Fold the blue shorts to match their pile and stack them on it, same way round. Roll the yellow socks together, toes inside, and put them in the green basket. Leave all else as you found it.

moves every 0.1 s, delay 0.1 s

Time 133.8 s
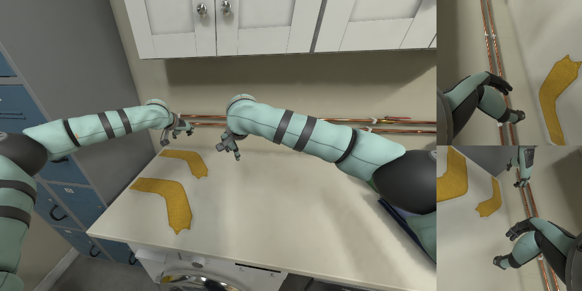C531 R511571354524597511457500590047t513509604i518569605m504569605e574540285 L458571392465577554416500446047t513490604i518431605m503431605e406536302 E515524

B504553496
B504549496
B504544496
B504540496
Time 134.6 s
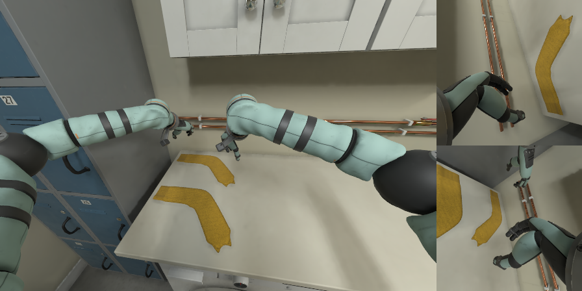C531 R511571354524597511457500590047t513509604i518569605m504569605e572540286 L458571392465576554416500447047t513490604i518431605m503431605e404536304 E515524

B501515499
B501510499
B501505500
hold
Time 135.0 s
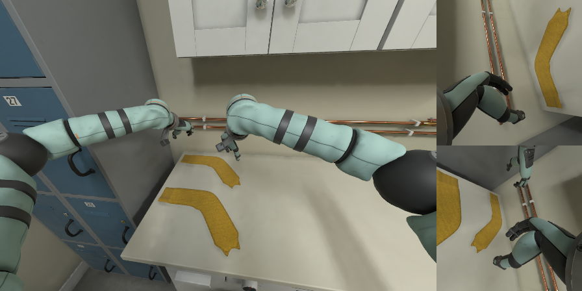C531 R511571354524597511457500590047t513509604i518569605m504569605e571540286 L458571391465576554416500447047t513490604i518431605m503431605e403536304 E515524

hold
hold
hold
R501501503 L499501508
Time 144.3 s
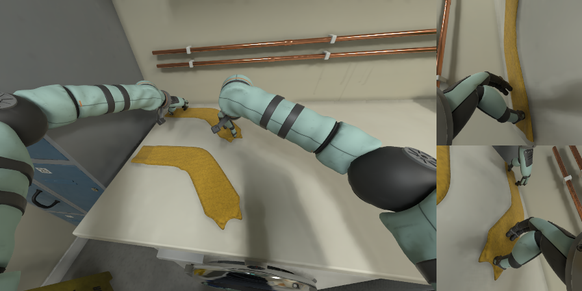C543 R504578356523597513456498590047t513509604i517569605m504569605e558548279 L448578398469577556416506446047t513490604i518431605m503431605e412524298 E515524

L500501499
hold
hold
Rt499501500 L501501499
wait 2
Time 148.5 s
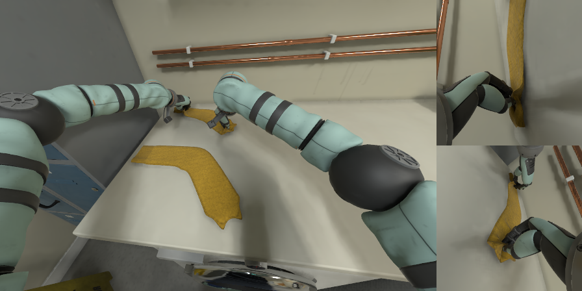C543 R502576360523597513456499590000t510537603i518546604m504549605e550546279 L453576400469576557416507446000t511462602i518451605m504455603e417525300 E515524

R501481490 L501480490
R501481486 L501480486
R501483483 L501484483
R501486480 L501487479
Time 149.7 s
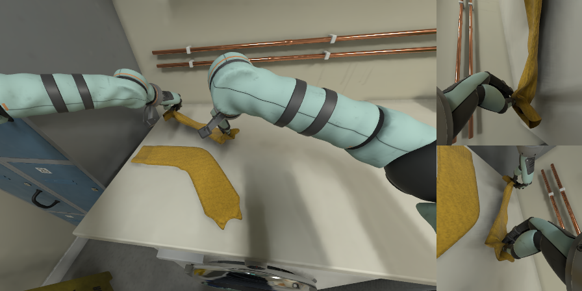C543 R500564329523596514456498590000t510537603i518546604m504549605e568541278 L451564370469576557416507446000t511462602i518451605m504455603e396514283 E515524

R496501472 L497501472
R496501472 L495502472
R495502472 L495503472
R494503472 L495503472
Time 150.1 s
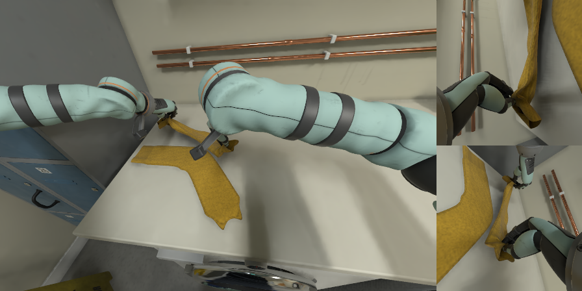C543 R498564317522597513456498590000t510537603i518546604m504549605e570538277 L449565358469576557416507446000t511462602i518451605m504455603e388516276 E515524

R494504473 L494503473
R495504476 L494504476
R496504479 L495505479
R497503484 L496504484
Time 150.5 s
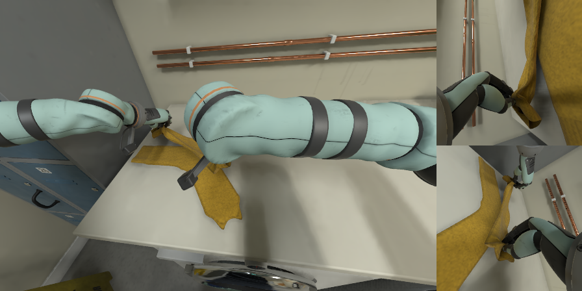C543 R496566308523596513456498590000t510537603i518546604m504549605e570535277 L446566348469576557416507446000t511462602i518451605m504455603e382520269 E515524

R497503489 L498502489
R498502493 L499501494
hold
R501500499
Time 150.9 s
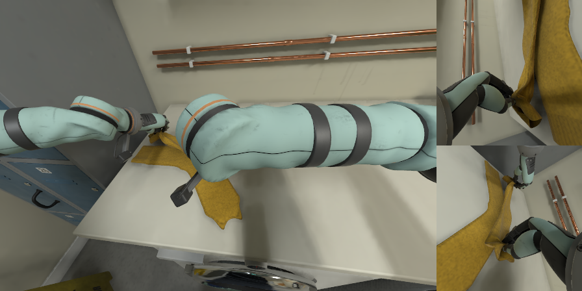C543 R495567305523597513456498590000t510537603i518546604m504549605e569534277 L446567346469576557416507446000t511462602i518451605m504455603e380521267 E515524

hold
hold
R501500494 L499500495
R501500489 L498500490
R501500485 L497500486
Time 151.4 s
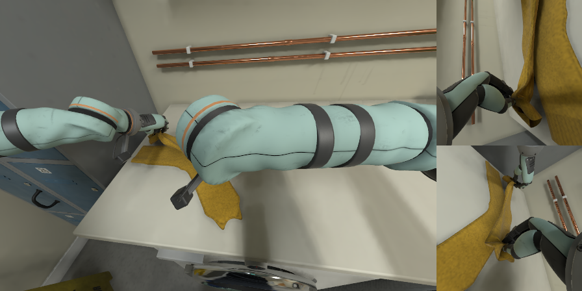C543 R495567303522597513456498590000t510537603i518546604m504549605e570533276 L445567344469576557416507446000t511462602i518451605m504455603e379522266 E515524

R501500482 L496500483
R501501481 L496500482
R501501481 L496501482
R501501483 L497501484
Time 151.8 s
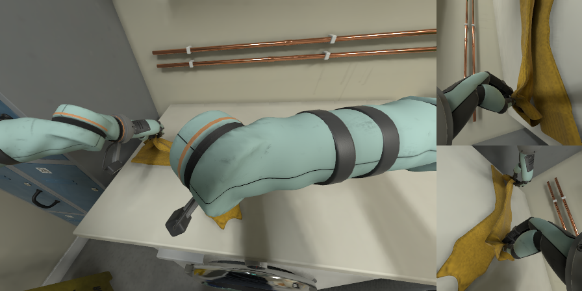C543 R495567296522597513456498590000t510537603i518546604m504549605e570529276 L443567337469576557416507446000t511462602i518451605m504455603e376525261 E515524

R501502485 L498501487
R501502488 L498501490
R500502491 L499502491
R500502494 L499503494
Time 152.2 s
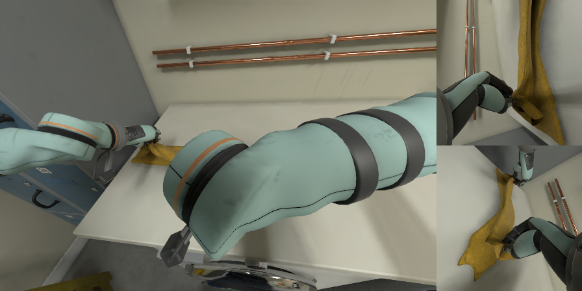C543 R495568290522597513456498590000t510537603i518546604m504549605e570526275 L442568332469576557416507446000t511462602i518451605m504455603e374527257 E515524

R500503496 L500503497
R500508499e500510503 L502507499
R499512501 L503512501
R498513503 L503513503
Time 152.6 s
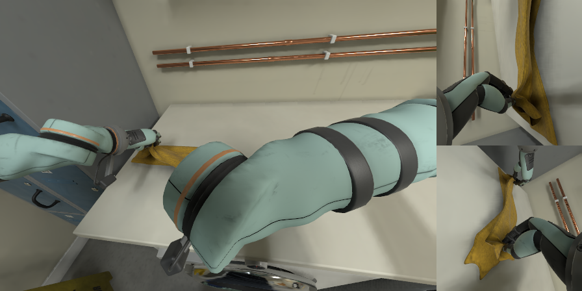C543 R495572290522597513456498590000t510537603i518546604m504549605e569529276 L443572332469576557416507446000t511462602i518451605m504455603e374527258 E515524

R498512504 L503512503
R498511504 L504511502
R498509504 L504510502
R498507504 L503507501
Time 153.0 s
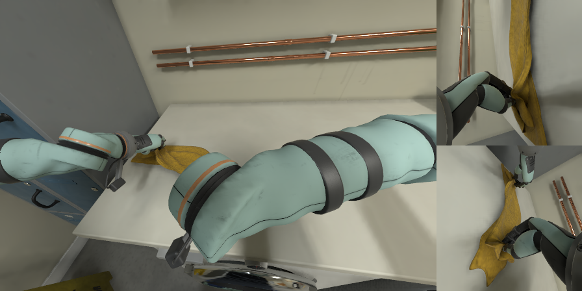C543 R494576293523597513456498590000t510537603i518546604m504549605e568533277 L444576333469576557416507446000t511462602i518451605m504455603e376526261 E515524

R498505503 L502504501
L501502500
hold
hold
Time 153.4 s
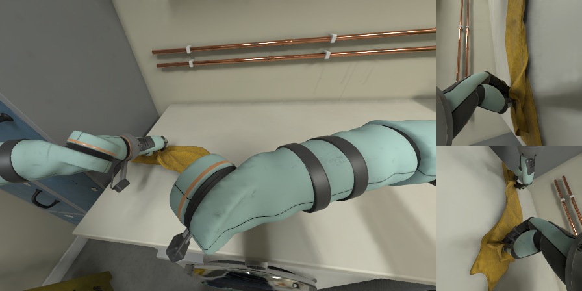C543 R493577293523597513456498590000t510537603i518546604m504549605e568534277 L445577334469576557416507446000t511462602i518451605m504455603e376526262 E515524

hold
R501501498t507530481 L499500499t506472483
R502501497t506522488i499485493m500491496 L498500498t505480489i499518492m500504498
R502500497t504506498i500496499m499497499 L498500497t502496499i500507498m499498501
R502500496t503493501i500503501m499501500 L498500497t501509502i500499500m499495502
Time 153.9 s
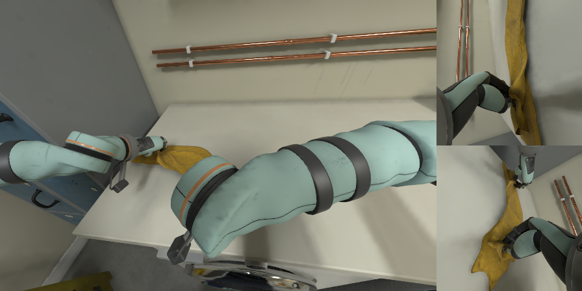C543 R494577293522597513456498590000t509536603i517546604m504549605e568534277 L444577333469576557416507446000t512462602i518451605m504455603e376526261 E515524

R502501496t503488502i501507501m499504500 L498500497t501514502i499496500m499492502
R501501496t504490502i500505501m500502501 L498500497t501512503i499497500m500495502
R501501496t502488501i500510500m500506500 L498500498t501512502i500493501m500493501
R502501497t501496500i500507500m500503500 L498500498t500504500i500497500m500497500
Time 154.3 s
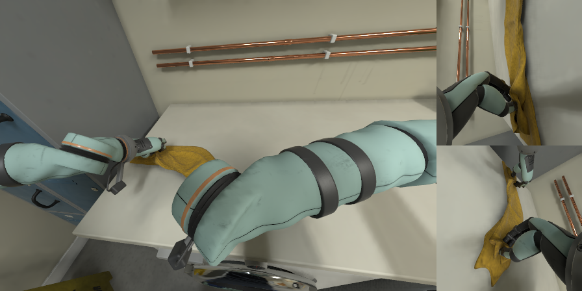C543 R494577291522597513456498590017t513524605i517553605m503553605e569534277 L443577333469576557416507446017t513476605i517447605m503446606e375527260 E515524

R502500497t500495500i501511500m500506500 L498501497t500505500i500494500m500494500
R502500496t499499500i501507501m500503501 L498501497t500500499i500499500m500499500
R502501496t499495500i501510500m500506500 L498500498t500506500i500494500m500494500
R501501497t499497500i500506500m500503500 L498500498t500503500i500497500m500498500
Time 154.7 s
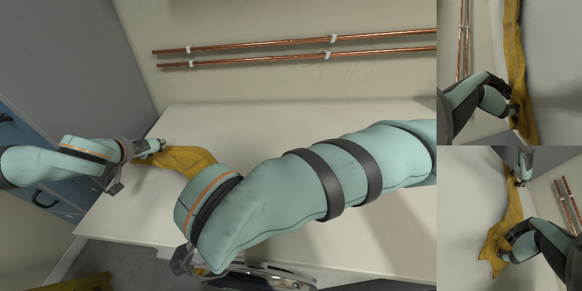C543 R495577290522597513456498590026t513521605i518561605m503558606e569533277 L442578332469576557416507446022t513477604i517443605m503443605e374528259 E515524

R501501497t500494500i500508500m500505500 L498500497t500508500i500492500m500494500
R502501496t500497500i500505500m500502500 L498500497t500503500i500497500m500499500
R502501496t500494500i500507500m500505500 L498500498t500507500i500494500m500494500
R502501497t500497500i500504500m500503500 L498500498t500502500i500499500m500498500
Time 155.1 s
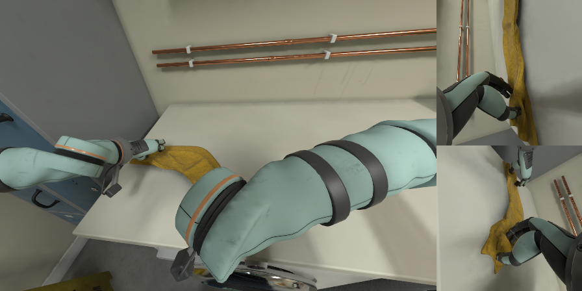C543 R495577289522597513456498590036t512516604i518568605m503563605e569533277 L441578331469576557416507446032t512483604i517437605m503439605e373528257 E515524

R502501497t500494500i500507500m500506500 L498500498t500507500i500494500m500493500
R501501496t500497500i500504500m500503500 L498501497t500502500i500499500m500498500
R501501496t500494500i500506500m500505500 L498501497t501507500i500494500m500493500
R502501497 L498500498t501507500i500495500
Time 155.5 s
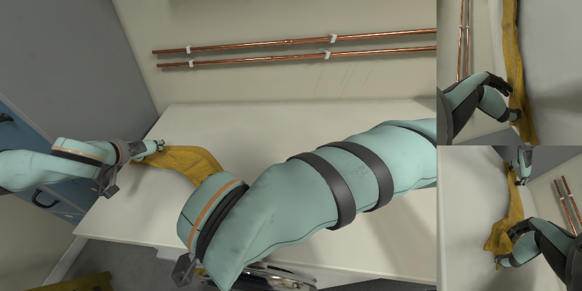C543 R496578288522597513456498590046t512511605i518573605m503568606e570532277 L440578331469576557416507446041t512487604i517434605m503433606e373529256 E515524

Ri500503500m500503500 Lt501508500i500494500m500496500
Ri500501500
R500501499 L500500499t501504500
Ri500499501 Li501500500
Ri500498501 Li500501500
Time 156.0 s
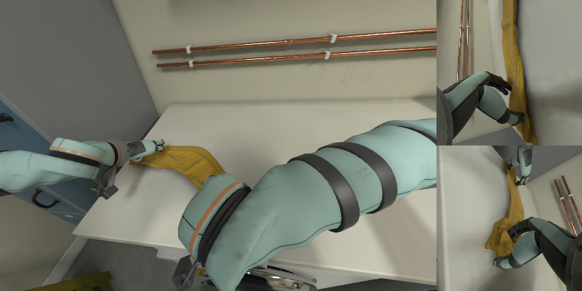C543 R496578288522597513456498590052t512508604i517574606m503571605e570532277 L439578331469576557416507446052t513494604i517429605m503430605e372529255 E515524

Ri500497501
Ri501497500 Lt501501501
Ri501496500 Lt500500501
R501502499
Ri500496500 Lt500497500i500502500m500501500
Lt501486499i500509499m500505499
R500503499i500496500 Lt502473495i500517498m500509498
Ri501496500 Lt503466491i500522495m501513497
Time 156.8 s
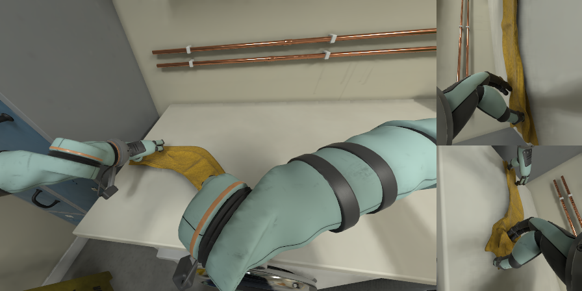C543 R496578288522597513456498590051t512508604i517572605m503571605e570532277 L439578330469576557416507446035t513483604i517437605m503434605e372529255 E515524

Lt502478493i500516496m500512498
L500500499t500494499i500507499m500509500
Ri501496500 Lt499506503i500500502
Lt499508503i500499502m500502501
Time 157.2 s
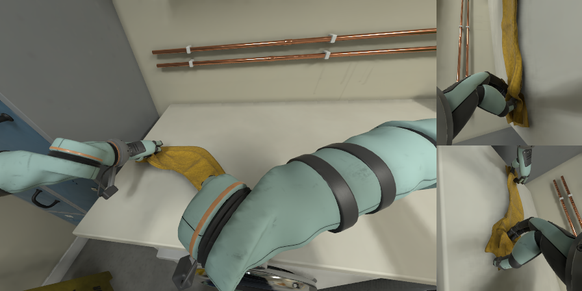C543 R496578288522597514456497590050t512508604i518571605m503571605e570532277 L439578330469576557416507446005t514465600i517450603m503445603e372529255 E515524

Lt499507503m500502501
Li500499501
Lt500504502i500499501
hold
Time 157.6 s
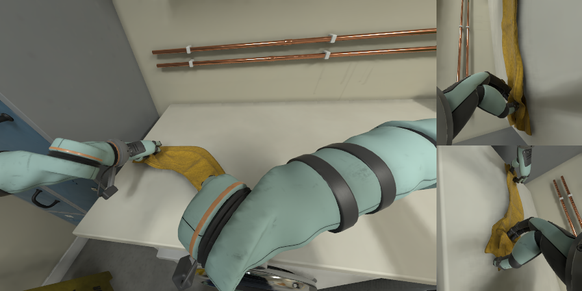C543 R496578288522597514456497590050t512508604i518570605m503571605e570532277 L439578330469576557416507446012t513473603i517449604m503447605e372529255 E515524

Rt500502500i500497500m500499500
Rt501510499i500493500m500496499 Lm500501500
Rt500504500i500496500m500496500
Rt501509500i500493500
Rt500499500i500499500m500499500
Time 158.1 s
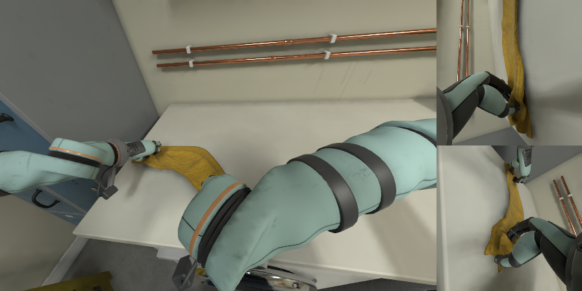C543 R496578288522597514456497590042t513514604i517568605m503568605e570532277 L439578330469576557416507446014t513475604i517448605m503448605e372529255 E515524

R501503500t500504500i500497500m500498500
Rt501514497i500489499m500494499
R501502499t502524493i500483497m500491498
Rt503532488i500476494m500487496 Lt500501500
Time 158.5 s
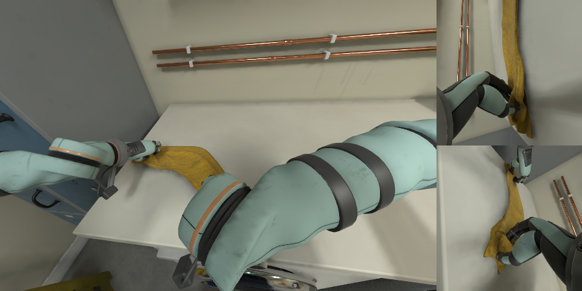C543 R496578288522597514456498590023t514526602i517560604m503562604e570532277 L439578330469576557416507446014t513475604i517448605m503448605e372529255 E515524

R500503499t502521492i500483496m500490498
Rt500506499i500492499
Rt499499502i500496500m500499501
Rt499496503i500498501m500500502
Rt499495503i500499501
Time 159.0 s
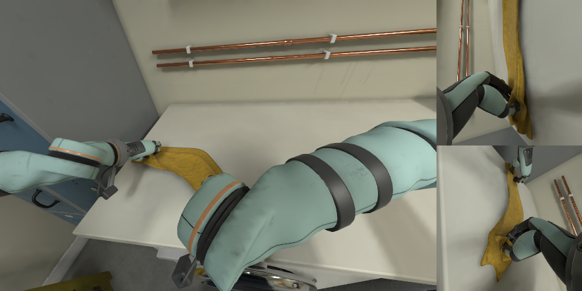C543 R496578288522597513456498590007t513533602i517551604m503554604e570532277 L439578330469576557416507446015t513475604i517448605m503448605e372529255 E515524

R501503499i500500501
R501503500t499494502i501502501m500501501
Rt499490502i501506501m500503501
R501502499t499489501i501507501m500504500
Rt500491501i501508501m500504500
Ri500508501
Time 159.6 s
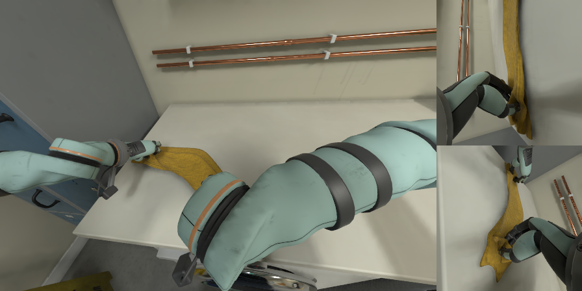C543 R496578288522597513456498590018t512524604i517553604m503556605e570532277 L439578330469576557416507446015t513475604i517448605m503448605e372529255 E515524

Ri500508502
Ri500508502
Rt500502500i500504501
R500503500t501508499i500499500m500498500
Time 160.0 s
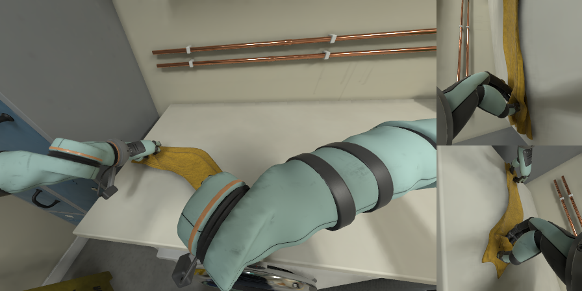C543 R496578288522597513456498590024t513521604i517557605m503558605e570532277 L439578331469576557416507446015t513475604i517448605m503448605e372529255 E515524

Rt500502500i501501500m500499500
Rt500506499i501498500m500498500
Rt501514496i500492499m500495499
R501502499t499500500i500500501m500497500
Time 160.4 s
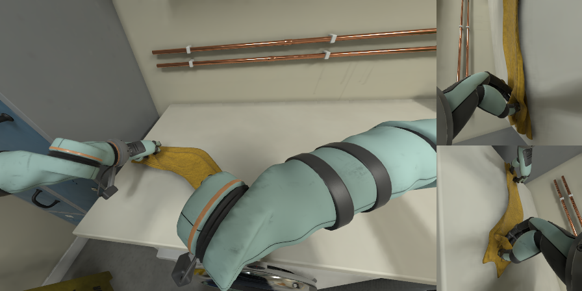C543 R496578289522597513456498590010t513531603i517553604m503555605e570532277 L439578330469576557416507446015t513475604i517448605m503448605e372529255 E515524

Rt500501500i500500501m500499500
Rt501508498i500495499m500496499
Rt502521491i500488495m501492497
R500503500t504530483i500480491m501488495
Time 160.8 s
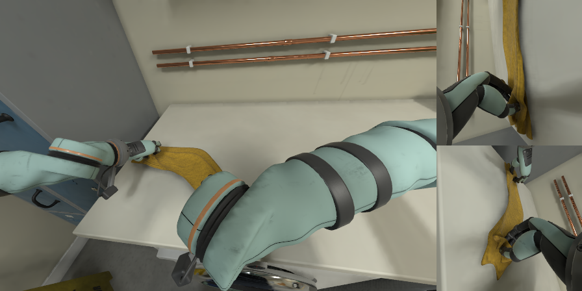C543 R496578289522597513456498590003t514536602i517550604m503552604e570533277 L439578330469576557416507446015t513475604i517448605m503448605e372529255 E515524

Rt504526485i500481492m501489496
Ri498482492
hold
R501502500t505525485i500480491m500491497
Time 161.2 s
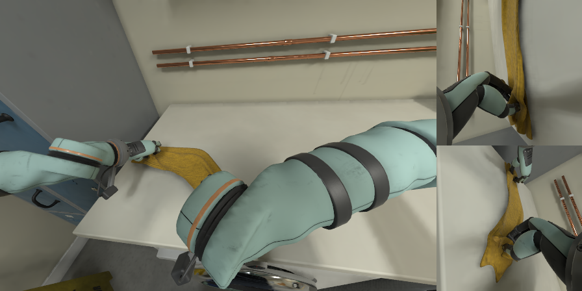C543 R496578289522597513456498590000t514538601i521549604m504548604e569533277 L439578330469576557416507446015t513475604i517448605m503448605e372529255 E515524

Rt504526484m500490496
hold
R500503500t504527483i496480490m500490495
R501503500
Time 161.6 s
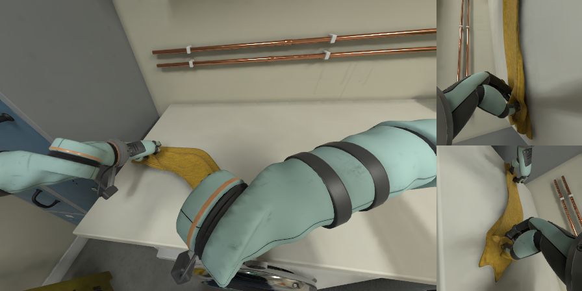C543 R495578289522597513456498590000t513538601i519549604m504547604e569533277 L439578331469576557416507446015t513475604i517448605m503448605e372529255 E515524

hold
hold
Ri497479490
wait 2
R501502500500501500500t504526485i498480491
R501501499t504524486i498482491m501492496 Lt500501500i500498500m500498500
